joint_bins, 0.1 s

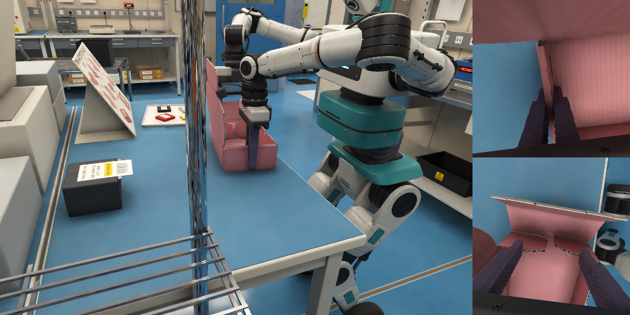R joints 109 37 -104 106 -74 78 -20, 437 -118 79, 1 12 -99, -100 7 0, 85. L joints 110 26 -115 97 -74 74 -119, 459 112 30, 0 3 -100, -9 -100 -3, 8. Torso joints 308. Base. Camera 746 837 431, -28 -85 -45, -95 30 3

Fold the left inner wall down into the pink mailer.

128 128 128 128 128 128 128 172 128 128 128 128 128 128 128 11 128 128 128 128
